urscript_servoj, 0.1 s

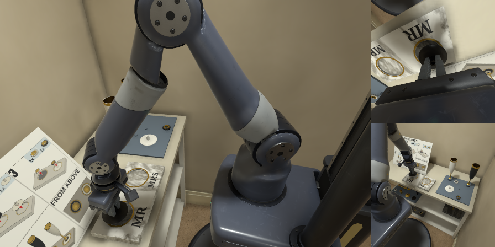R joints -23 43 101 -4 31 27, 447 156 65, 9 0 -100, 0 100 0, 15. Torso joints 517. Base. Camera 142 444 638, 22 -77 -60, -96 -27 -2
servoj([-0.4021, 0.7503, 1.7714, -0.0727, 0.5349, 0.4630])
rq_move(221)
set_torso([0.517])
set_base([0.000, 0.000, 0.0000])

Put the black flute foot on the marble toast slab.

servoj([-0.3980, 0.7494, 1.7712, -0.0723, 0.5360, 0.4583])
rq_move(255)
set_base([0.000, 0.000, -0.0001])
